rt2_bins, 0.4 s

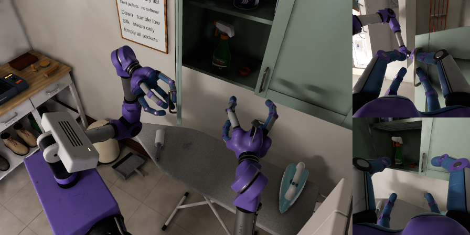R 607 -197 1510, 72 70 0, 49 -51 -71, 140, tips 0 -80 179, 80 0 179, 0 80 179, -80 0 179. L 430 29 1485, 11 -95 -30, 68 29 -67, 44, tips 0 32 179, 32 0 179, 0 -32 179, -32 0 179. Camera 24 -580 2166, 41 56 -71, 80 -59 0

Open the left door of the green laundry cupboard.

0 128 128 128 128 128 128 73 128 128 128 128 128 128 128 128 128 128 128 128 89 172 128 144 130 105 198 128 128 128 128 128 128 128 128 128 128 128 128
